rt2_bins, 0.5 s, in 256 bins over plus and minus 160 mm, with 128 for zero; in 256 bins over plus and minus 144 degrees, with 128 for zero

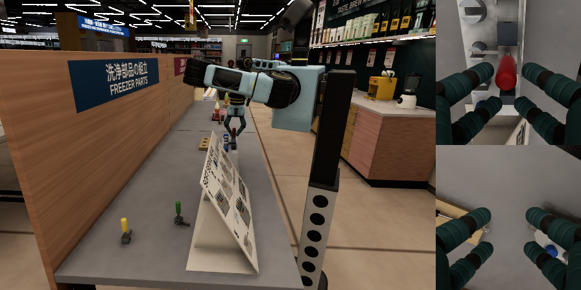R 382 -279 1120, 0 0 -100, -76 65 0, 30, tips 19 -23 131, 19 23 131, -19 23 131, -19 -23 131. L 315 -11 1031, 1 2 -100, -92 -39 -2, 24, tips 19 19 130, 19 -21 131, -19 -14 131, -19 14 131. Base. Camera -111 1039 1375, 41 -84 -34, -90 -44 2

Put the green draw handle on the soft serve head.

0 128 128 128 128 128 128 187 128 128 128 128 128 128 128 128 128 128 128 128 128 128 148 128 128 128 191 128 126 129 128 130 129 128 127 128 128 129 128 128 128 128
